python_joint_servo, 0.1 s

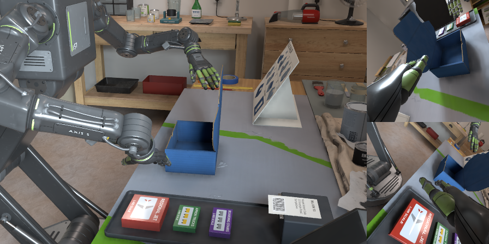R joints 36 75 -56 95 115 -65 -86, 365 -347 809, 0 0 -100, 0 100 0, 38, tips 71 92 79, 26 141 99, 4 151 104, -17 140 103, -39 119 90. L joints 18 53 -16 105 86 -67 -41, 447 248 875, 9 -15 -99, -48 86 -17, 28, tips 56 -104 74, 26 -141 100, 5 -154 102, -18 -144 98, -40 -123 85. Torso joints 411. Base. Camera 567 -1153 1324, -12 92 -38, 99 13 0
right.servo_j([0.628, 1.302, -0.970, 1.653, 2.000, -1.142, -1.502])
right.gripper.move(0.038)
right.move_thumb(0.071, 0.092, 0.079)
right.move_index(0.026, 0.141, 0.099)
right.move_middle(0.004, 0.151, 0.104)
right.move_ring(-0.017, 0.140, 0.103)
right.move_little(-0.039, 0.119, 0.090)
left.servo_j([0.322, 0.923, -0.282, 1.840, 1.504, -1.166, -0.708])
left.gripper.move(0.028)
left.move_thumb(0.056, -0.104, 0.074)
left.move_index(0.026, -0.141, 0.100)
left.move_middle(0.005, -0.154, 0.102)
left.move_ring(-0.018, -0.144, 0.098)
left.move_little(-0.040, -0.123, 0.085)
torso.move(0.411)
base.move(0.000, 0.000, 0.000)

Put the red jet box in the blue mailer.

right.gripper.move(0.096)
right.move_thumb(0.057, -0.002, 0.115)
right.move_index(0.021, 0.131, 0.106)
right.move_middle(0.004, 0.134, 0.108)
right.move_ring(-0.014, 0.133, 0.105)
right.move_little(-0.033, 0.123, 0.086)
left.move_index(0.027, -0.143, 0.097)
left.move_little(-0.039, -0.122, 0.086)
